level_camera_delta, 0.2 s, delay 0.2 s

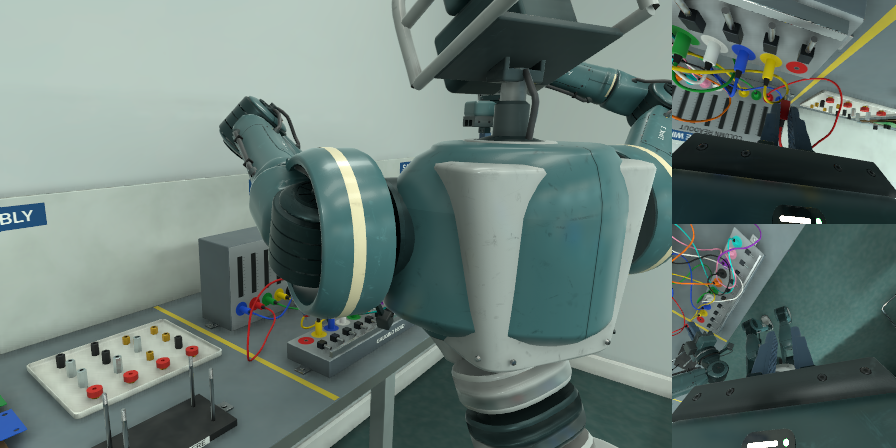R 307 83 911, 0 100 -1, 98 0 21, 21. L -44 343 814, -62 59 53, -63 3 -77, 12. Base. Camera 450, 0 22 98, 100 -1 0

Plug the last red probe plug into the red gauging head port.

R500500500 L499511499499500501488 B500500500
